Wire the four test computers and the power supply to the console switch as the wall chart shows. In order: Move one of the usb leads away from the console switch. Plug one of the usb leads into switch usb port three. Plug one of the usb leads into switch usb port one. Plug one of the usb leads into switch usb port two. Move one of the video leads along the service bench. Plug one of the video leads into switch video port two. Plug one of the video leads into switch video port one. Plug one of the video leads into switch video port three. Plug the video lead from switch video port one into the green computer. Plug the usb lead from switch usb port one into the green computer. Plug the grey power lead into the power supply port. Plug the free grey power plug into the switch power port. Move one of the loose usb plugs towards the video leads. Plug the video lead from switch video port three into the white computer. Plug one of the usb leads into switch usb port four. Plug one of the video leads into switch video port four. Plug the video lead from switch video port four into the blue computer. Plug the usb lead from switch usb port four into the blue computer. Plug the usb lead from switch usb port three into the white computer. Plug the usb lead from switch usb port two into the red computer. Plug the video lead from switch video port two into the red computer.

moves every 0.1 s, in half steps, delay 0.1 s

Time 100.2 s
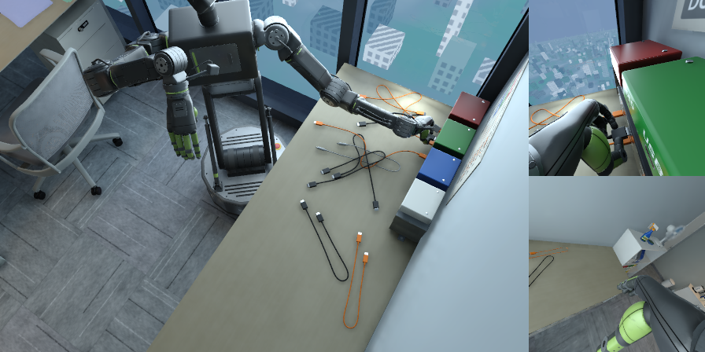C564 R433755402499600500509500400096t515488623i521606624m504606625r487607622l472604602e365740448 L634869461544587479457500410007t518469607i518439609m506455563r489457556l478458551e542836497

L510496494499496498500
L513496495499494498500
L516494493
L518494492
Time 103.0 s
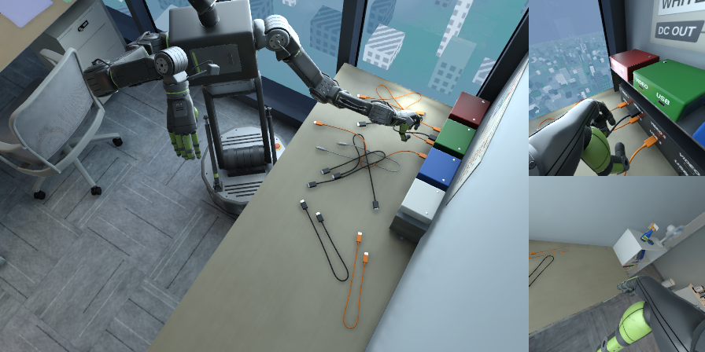C564 R434755402499600500509500400096t515488623i521606624m504606625r487607622l472604602e365740448 L612859459535587465429500429020t517477607i517429608m506456574r490460566l478461560e533848510

L408508466498564501500e469524565
L407508465498564501500e478516564
L406510463499566503500e483508561
L408508462499566503500e489502556
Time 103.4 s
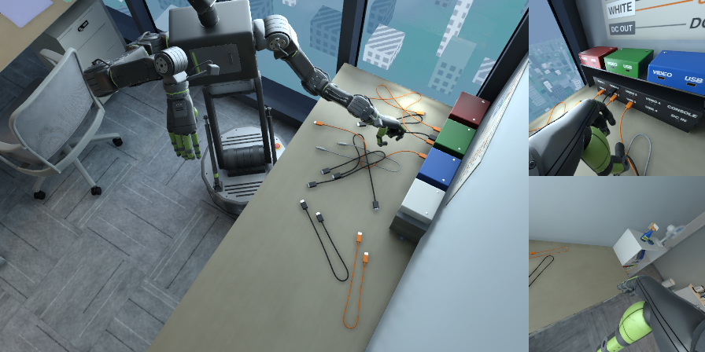C564 R434755402499600500509500400096t515488623i521606624m504606625r487607622l472604602e365741448 L591861451515587453405500470020t517477607i517429608m506456574r490460566l478461560e525854524

L408508462498566501500e496496551
L408510462498566501500
L409508461498566501500
L408508459498566501500
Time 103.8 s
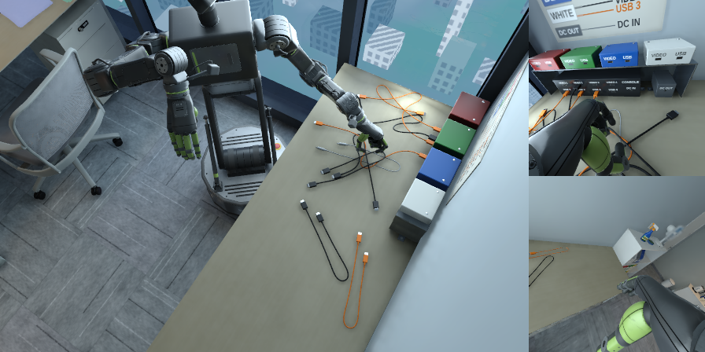C564 R434755402499600500509500400096t515488623i521606624m504606625r487607622l472604602e366740448 L570863442491587452402500518020t517477607i517429608m506456574r490460566l478461560e524854535

L407508460498566501500
L407508460499566503500
L408508459499566503500
L409512461499566503500
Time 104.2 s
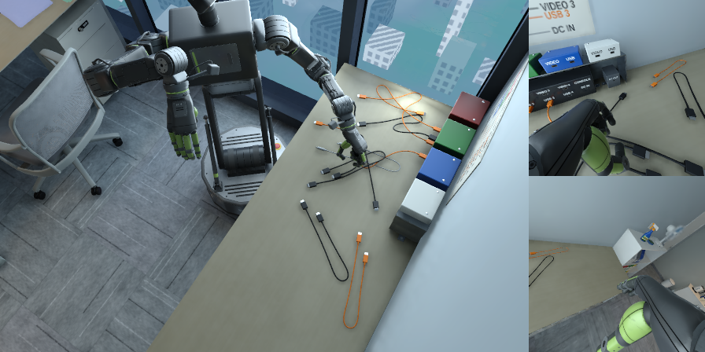C564 R434755402499600500509500400096t515488623i521606624m504606625r487607622l472604602e365740447 L549865434469587462422500563020t517477607i517429608m506456574r490460566l478461560e528850540

L408516459499566503500
L410520458498564501500
L415532462498560501500
L427544467498552501500
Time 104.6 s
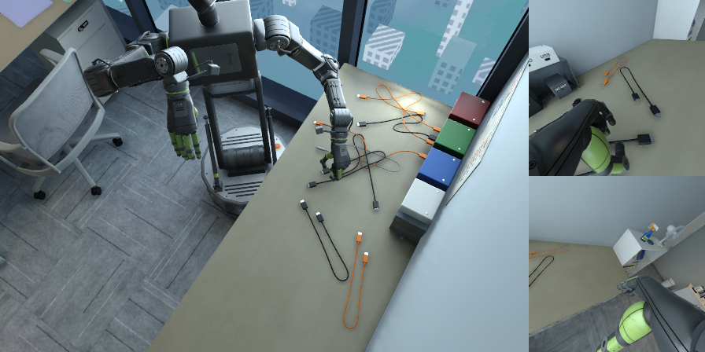C564 R434755402499600500509500400096t515488623i521606624m504606625r487607622l472604602e365740447 L528870426455587481461500592020t517477607i517429608m506456574r490460566l478461560e536846535

L454540481499534503500
L480530491500514500500
L495518499500504500500
L498508501
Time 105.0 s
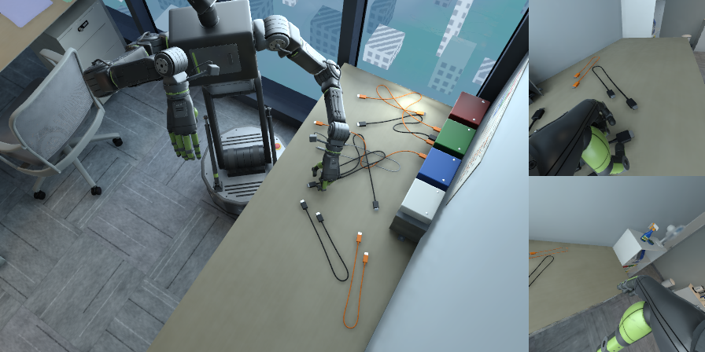C564 R434755402499600500509500400096t515488623i521606624m504606625r487607622l472604602e365740448 L520878423451587491481500598020t517477607i517429608m506456574r490460566l478461560e538846528

hold
hold
hold
hold
L492502498
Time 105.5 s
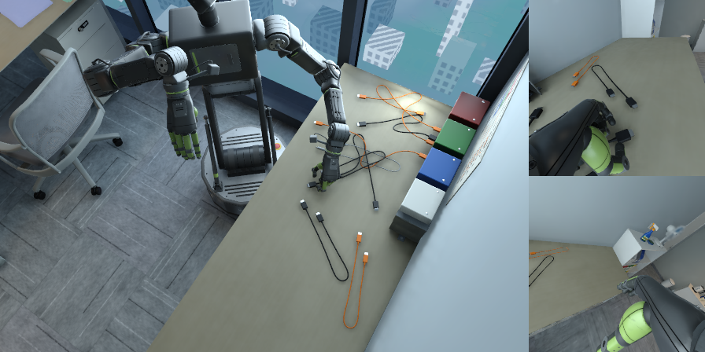C564 R434755402499600500509500400096t515488623i521606624m504606625r487607622l472604602e365740448 L520879423451586491482500598020t517477607i517429608m506456574r490460566l478461560e537846528

L486508497499498498500
L487512498
L492514502500498500500
L497516502
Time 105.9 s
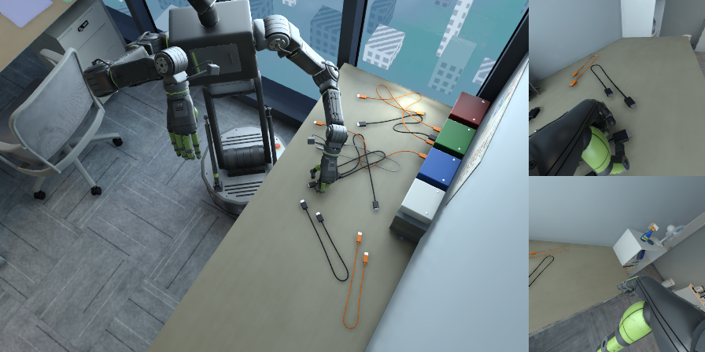C564 R434755402499600500509500400096t515488623i521606624m504606625r487607622l472604602e365740448 L518881422451587490481501598020t517477607i517429608m506456574r490460566l478461560e536847527

L498518501
L498514501
L498508501
hold
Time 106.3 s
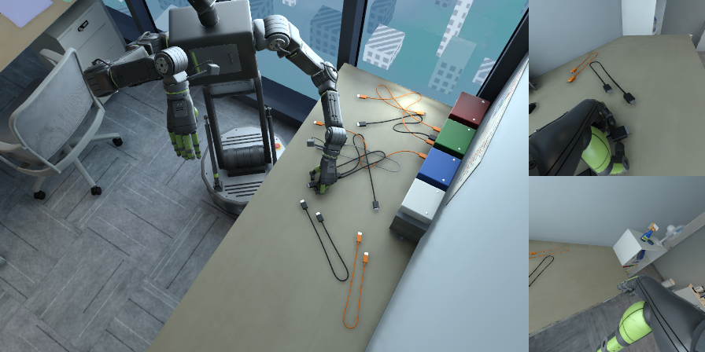C564 R434755402499600500509500400096t515488623i521606624m504606625r487607622l472604602e365740448 L518884422451587490480500598020t517478607i517429608m506456574r490460566l478461560e535848527

hold
hold
L499498505502500499500t500495500i500505500
L497494507
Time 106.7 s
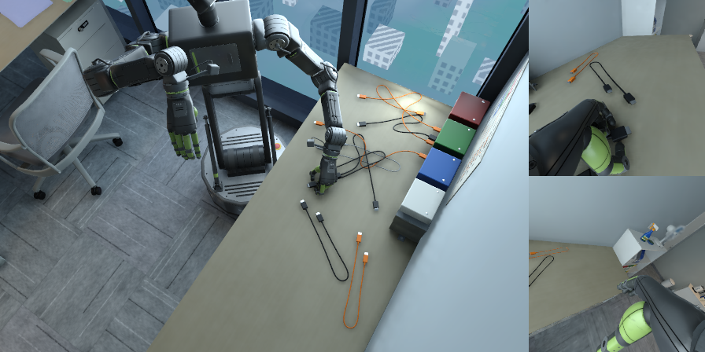C564 R434755402499600500509500400096t515488623i521606624m504606625r487607622l472604602e366740448 L518884422451587490480501598020t517478606i517429607m506456574r490460566l478461560e535848527

L499492505
L499494503500502500500t501497500i501505500
Li501505500
hold
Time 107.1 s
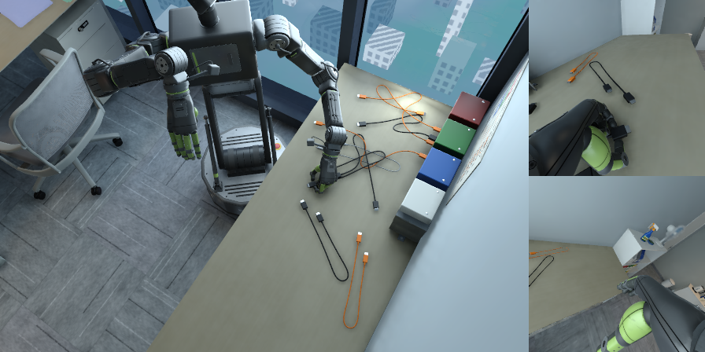C564 R434755402499600500509500400096t515488623i521606624m504606625r487607622l472604602e366740448 L518884423451587491481500598011t517472607i518436608m506456574r490460566l478461560e535848528

Lt500497500i500505500
Li499500500
Lt500499499i500501499
Lt500497498i501504498m500500497r500500498l501500498
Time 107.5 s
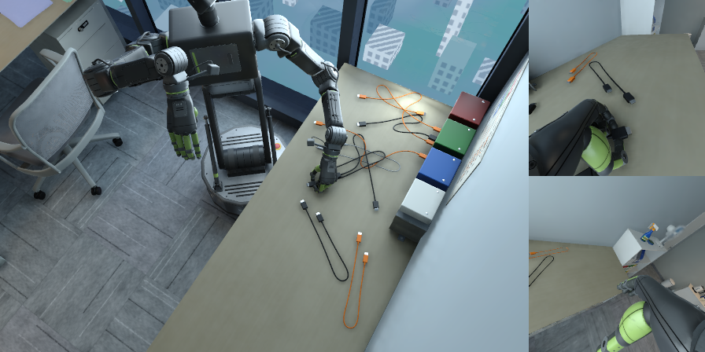C564 R434755402499600500509500400096t515488623i521606624m504606625r487607622l472604602e365740448 L518884422451587491481500598008t518470607i518438608m506456574r490460566l478461560e535848528

Lt500496497i501507497r500500497
Li501506497m500500497l501500497
L497494502t501493497i502509496m500500497r500500497l501500497
L498478501t501487494i503515492m500500497r500500497
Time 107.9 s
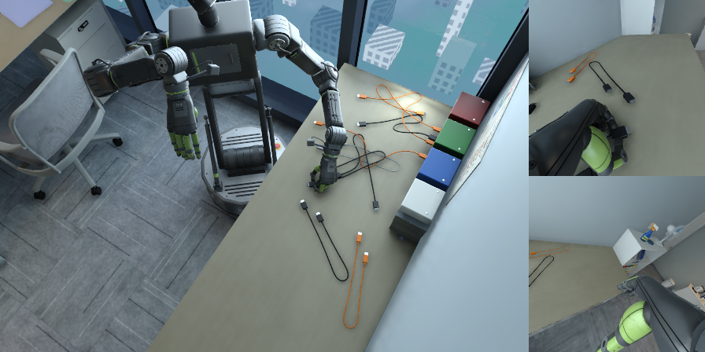C564 R434755402499600500509500400096t515488623i521606624m504606625r487607622l472604602e365740448 L518884422451587491481500598007t518469606i518438608m507456571r490460563l479461557e535848528

L505462504500496500500t502483491i504518489m500500497r500500497l500500498
L528454520500480500500m500500497r500500497l500500498
L556454539500462500500t501482490i504519488m500500497l500500498
L578462556500448500500m500500497r500499497l500499498
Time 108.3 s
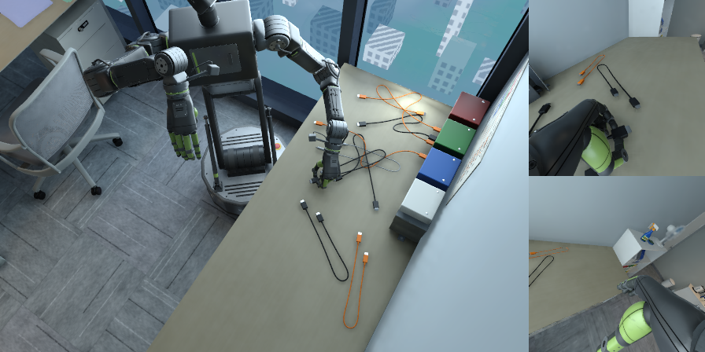C564 R434755402499600500509500400096t515488623i521606624m504606625r487607622l472604602e365740448 L522877425452587486471500596007t519469607i518439608m507456567r490460560l479461554e537846530

L589474564500440500500m500500497l500499498
L594484565501436497500
L596488564501436497500m500499498r499499499l500499499
L594490565502436499500
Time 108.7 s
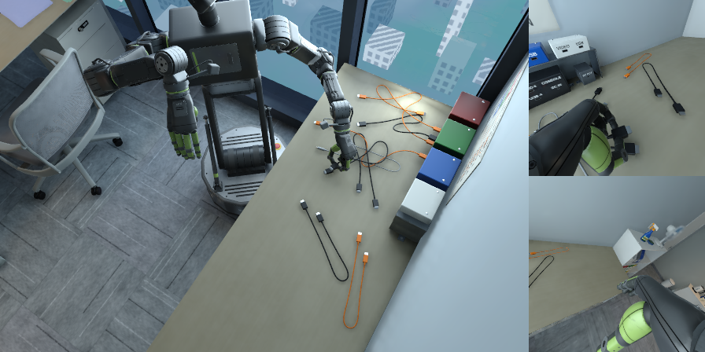C564 R434755402499600500510500400096t515488623i521606624m504606625r487607622l472604602e365740448 L542872437463587467433500574007t519469607i519439608m507456564r491459558l479460552e532847545

L594490565502436499500
L594488565501436497500r500499499l500499499
L592488564501436497500
L594488565502436499500
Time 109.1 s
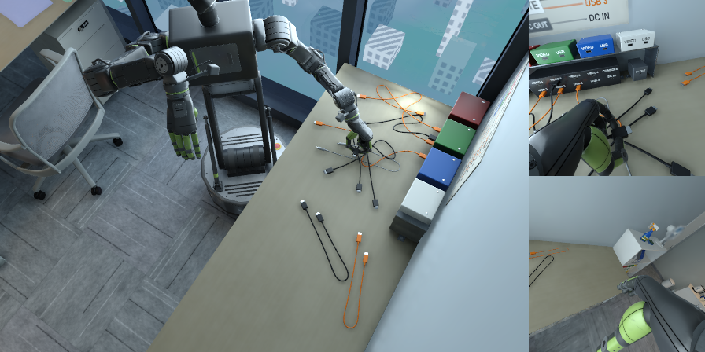C564 R434755402499600500509500400096t515488623i521606624m504606625r487607622l472604602e366741447 L564869450483587453406500535007t519469607i519439608m507455563r490458557l478459551e522850550

L592490561502436499500r500499499
L592490561501436497500
L592490561501436497500
L592488561502436499500
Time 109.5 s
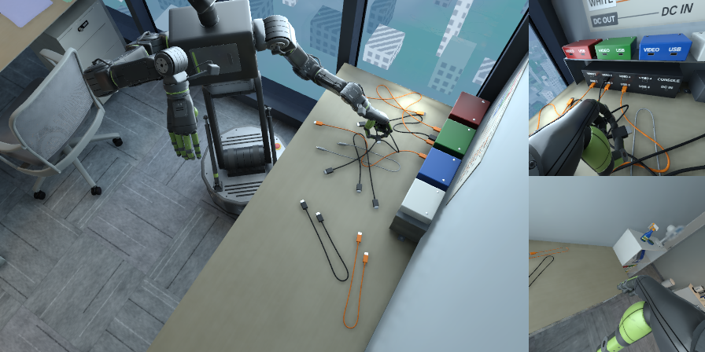C564 R434755402499600500509500400096t515488623i521606624m504606625r487607622l472604602e366741447 L586867463506587450401500488007t519469607i519439608m507455563r490458556l478458551e517854545

L592488561502436499500e522502447
L597490561502436499500e535496445
L597492558502436499500e543490439
L595494550502440499500e550482435
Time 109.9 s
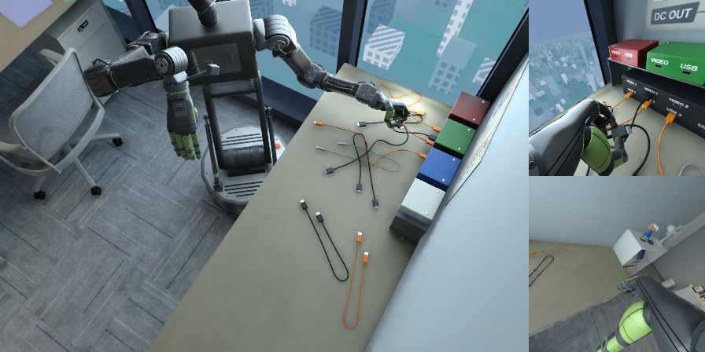C564 R434755402499600500509500400096t515488623i521606624m504606625r487607622l472604602e366741447 L608866477527587459417500444007t519469607i519439608m507455563r490457556l478458551e521855534

L589496540501446497500e552474439
L575502525501458497500e550472447
L564506513502470499500
L540506502500484500500
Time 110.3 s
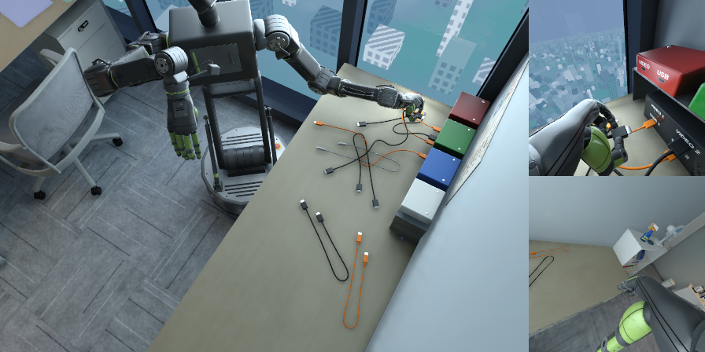C564 R434755402499600500509500400096t515488623i521606624m504606625r487607622l472604602e365741448 L627866484540587471442500419007t519469607i519439608m507455563r490457556l478458551e531850522

L521502497500494500500
L508500498
hold
L498498501
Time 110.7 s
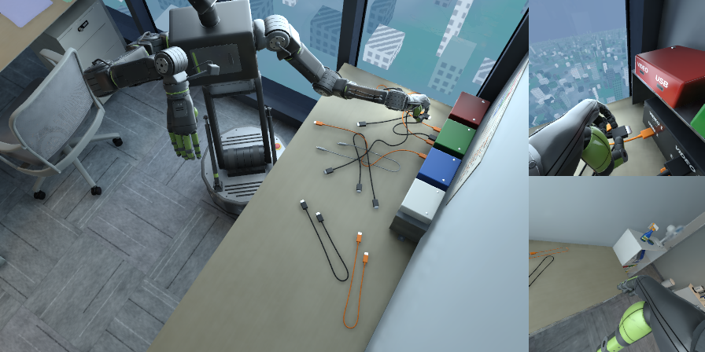C564 R434755402499600500509500400096t515488623i521606624m504606625r487607622l472604602e365741448 L632867484542587473446500416007t519469607i519439608m507455563r490457556l478458551e536847518

hold
hold
L498498501
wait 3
L512502493501496502500
L526508482500492504500
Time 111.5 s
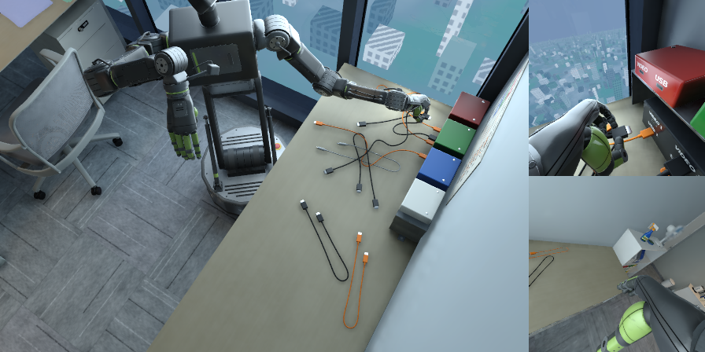C564 R434755402499600500509500400096t515488623i521606624m504606625r487607622l472604602e365741448 L632867484542587473446500416007t519469607i519439608m507455563r490457556l478458551e536847518

L532508476501492506500
L530504480500494504500
L526500485501496502500
L519498489
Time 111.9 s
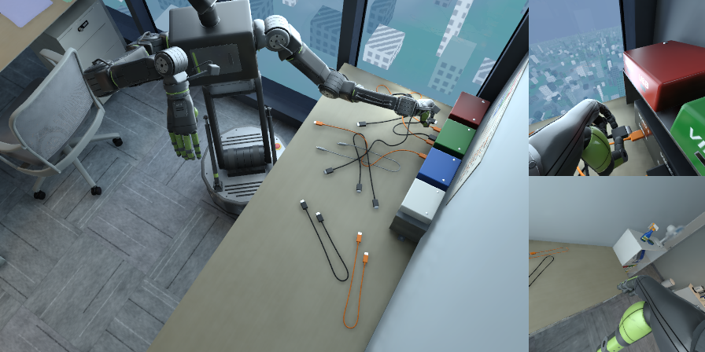C564 R434755402499600500509500400096t515488623i521606624m504606625r487607622l472604602e365741448 L638869480539589476450499413007t519469607i519439608m507455563r490457556l478458551e542841510

L512496493
L507494496
L503496498
hold
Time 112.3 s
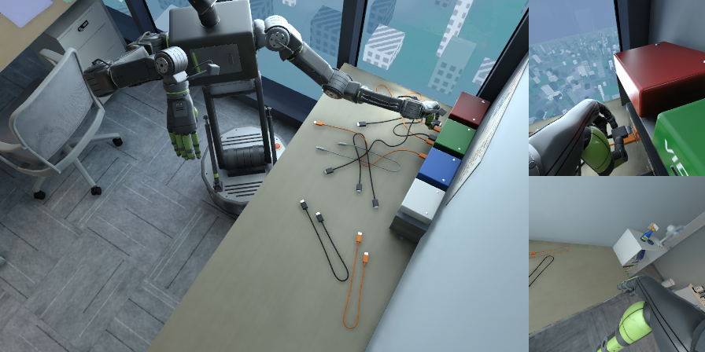C564 R434755402499600500509500400096t515488623i521606624m504606625r487607622l472604602e365741448 L642869477539589477451499413007t519469607i519439608m507455563r490457556l478458551e545837507

hold
hold
L500496500497500499500
L501496497
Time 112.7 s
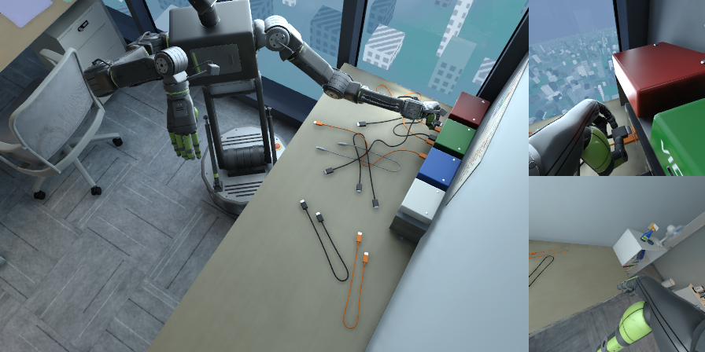C564 R434755402499600500509500400096t515488623i521606624m504606625r487607622l472604602e365741448 L643869477540589476451499413007t519469607i519439608m507455563r490457556l478458551e545837507

L502496499
L503496498
L503496498
L503496498
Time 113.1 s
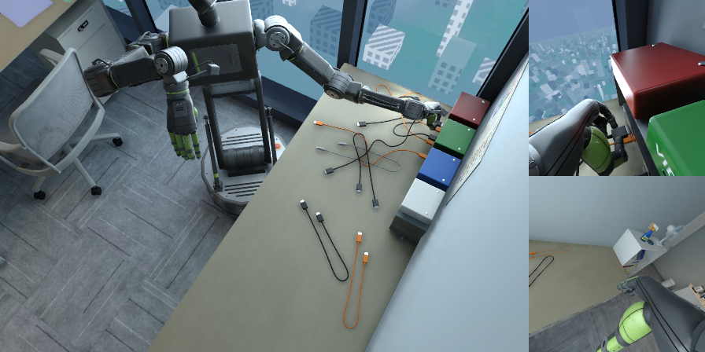C564 R434755402499600500509500400096t515488623i521606624m504606625r487607622l472604602e365741448 L643869476540589476451498413007t518469607i518439608m507455563r490457556l478458551e545836506

Lt500483491i504520487
hold
hold
L500496500
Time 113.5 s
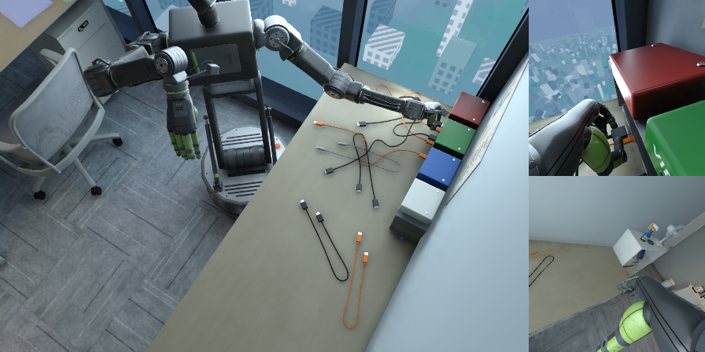C564 R434755402499600500510500400096t515488623i521606624m504606625r487607622l472604602e365741448 L644869476540589476451498413007t518469607i518438608m507455563r490457556l478458551e546836505

hold
hold
L502496499499498498500t502480489i505522485
Lt502478487i506524482
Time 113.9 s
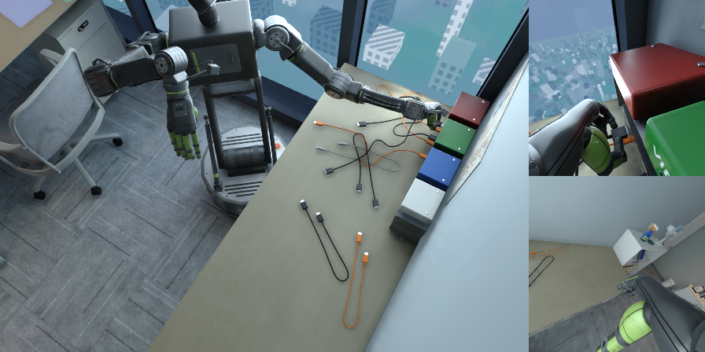C564 R434755402499600500510500400096t515488623i521606624m504606625r487607622l472604602e365741448 L644869476540588476451498413007t517469607i518438608m507455563r490457556l478458551e546836505

L504496495501498497500t502477487
L506496494499496498500
L509496492499496498500i506525482
L511496491499496498500
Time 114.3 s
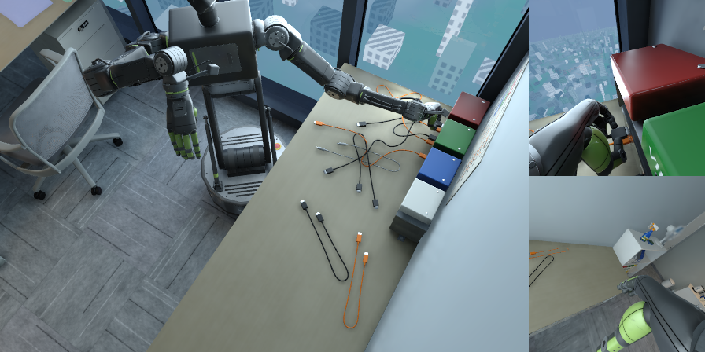C564 R433755402499600500509500400096t515488623i521606624m504606625r487607622l472604602e365741448 L644869476541588477454498411007t516469607i518438608m507455563r490457556l478458551e546835504

L513496490500496500500
L513496487
L514496489
L511498491
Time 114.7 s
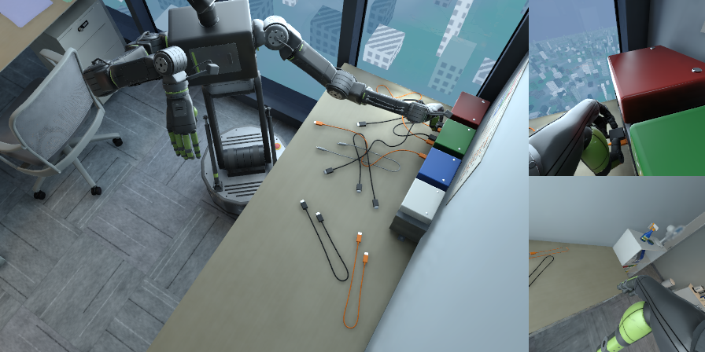C564 R433755402499600500510500400096t515488623i521606624m504606625r487607622l472604602e366741447 L646869475542588478456498410006t513468606i518438609m507455563r490457556l478458551e548832501

L509496492t508477486i506524483
hold
hold
hold
L504496495t504488494i503514493
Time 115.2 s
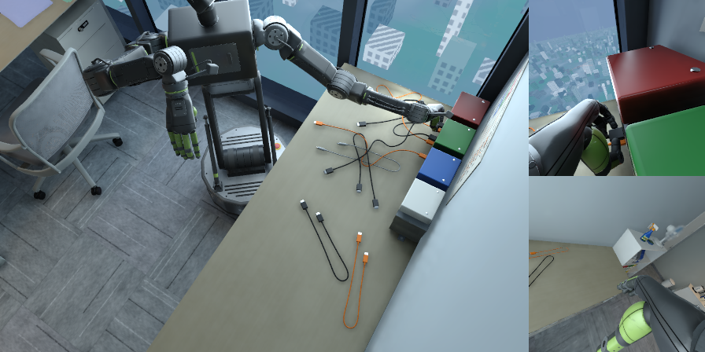C564 R433755403499600500510500400096t515488623i521606624m504606625r487607622l472604602e366741447 L646869475541588478456499410006t512468606i518438609m507455563r490457556l478458551e549830501

L501496497t500501500i500501500
L501498497t500502500i500498500
Lt500505500i499496500
Lt500510501i498490499m500501503r500501502l500501501
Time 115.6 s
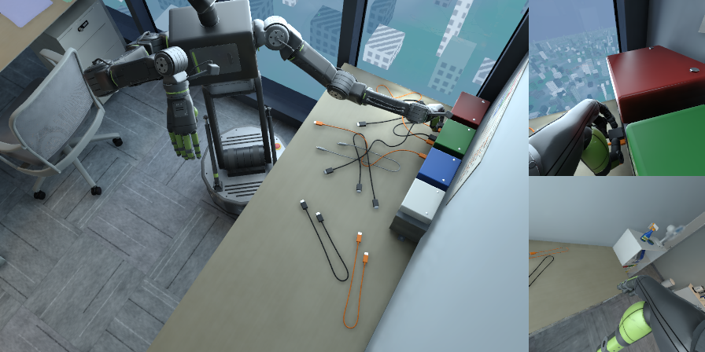C564 R434755402499600500509500400096t515488623i521606624m504606625r487607622l472604602e366741448 L647869474542588478456498410008t512469606i518437609m507455563r490457556l478458551e548831501

L495492503t502508501i498491498m500501507r500503503l501503503
L492488507t503504500i499494499m500502507r500502506l500501504
L487482510t504500500i500499500m500501507r500501504l500501503
L479468515i500502500m500500505r500500503l500499504
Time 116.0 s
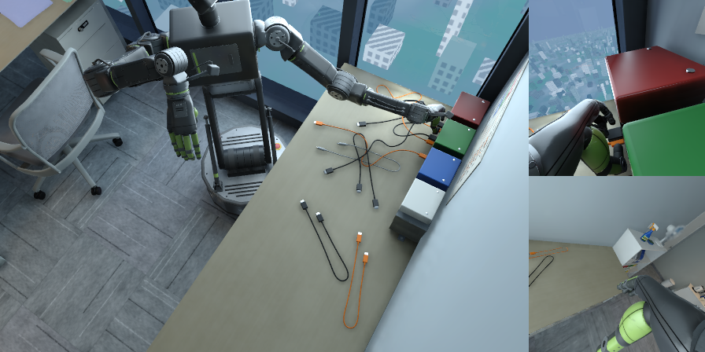C564 R433755402499600500509500400096t515488623i521606624m504606625r487607622l472604602e365741448 L647869474542588478456498410021t514478607i517427608m507456569r490460559l478460554e548832501

L468458517r500500502l501501504
L451456504504506507500r500500502l501501504
L433460482509516515500r500500502
L420470448517526525500r500500502e492504486
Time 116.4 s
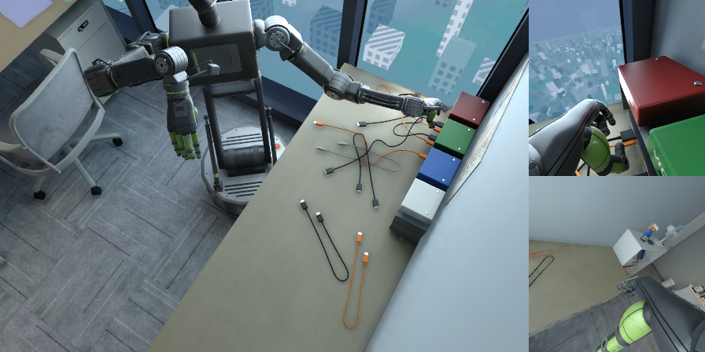C564 R434755402499600500509500400096t515488623i521606624m504606625r487607622l472604602e365741448 L640861476540589478454498411019t516477607i517429608m507457574r490460563l479461558e545837505

L414486418524534532500r500500502e497488464
L416496401525538534500r500500502
L417500396526538531500
L417504396519538521500
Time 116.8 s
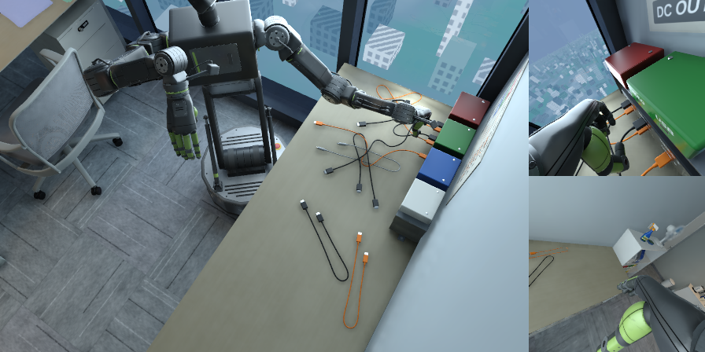C564 R433755402499600500509500400096t515488623i521606624m504606625r487607622l472604602e365740448 L621858461516598486435500424019t517477607i517429608m507457574r490460565l479461559e543836499

L419506399512538512500
L419512399501538502500
L420514401491538493500
L418520402479540489500
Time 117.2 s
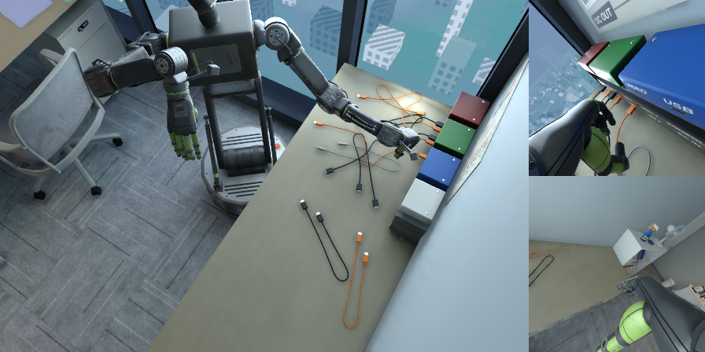C564 R434755402499600500509500400096t515488623i521606624m504606625r487607622l472604602e365740448 L604860439505600493417500445019t517477607i517429608m507457574r490460566l479461559e537836488

L421522403469538486500e452540510
L422530404460536487500e454542520
L428536410458534488500
L439546425463530492500
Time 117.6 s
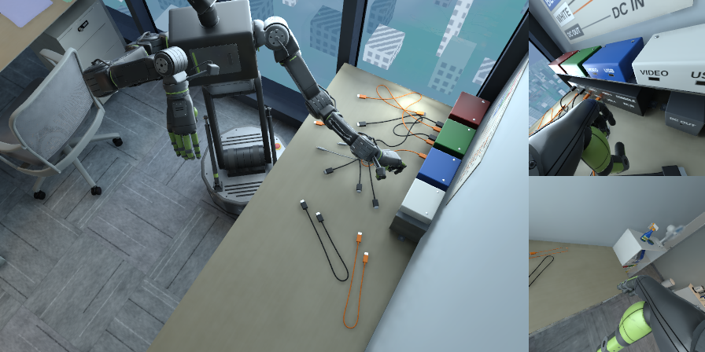C564 R433755402499600500509500400096t515488623i521606624m504606625r487607622l472604602e365740448 L587865416509595472404501471019t517477607i517429608m507457574r490460566l479461559e526844490

L452552443471524494500
L471546466482514497500
L487532487
L497518499496502500500
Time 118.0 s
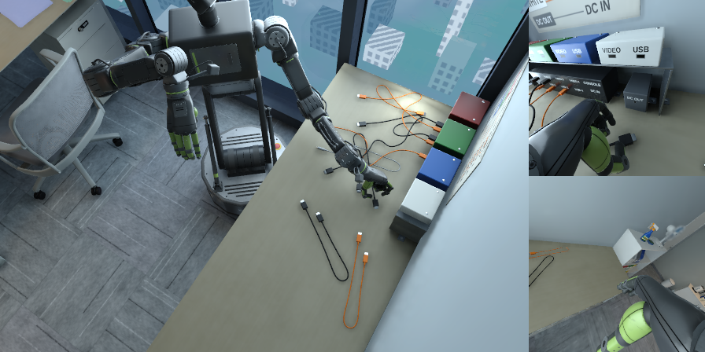C564 R434755402499600500509500400096t515488623i521606624m504606625r487607622l472604602e365740448 L576875402507587451401501488019t517477607i517429608m507457574r490460566l479461559e519850494

L498508501
L499500503
hold
hold
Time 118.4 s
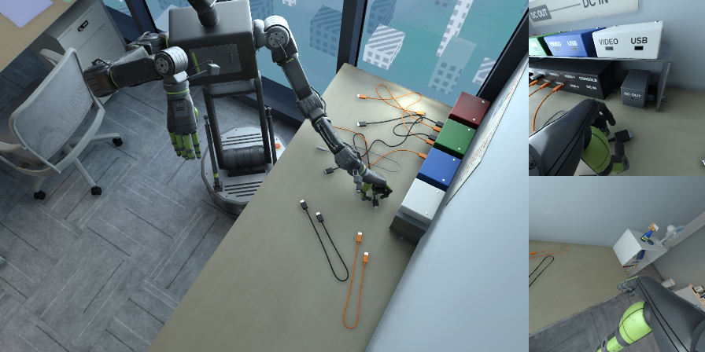C564 R434755402499600500509500400096t515488623i521606624m504606625r487607622l472604602e365740448 L576878402506586450401501489019t517477607i517429608m507457574r490460566l479461559e519851494

L501502497500504500500
L503508493501506502500
L501510495
L499512498500502500500
L498514501
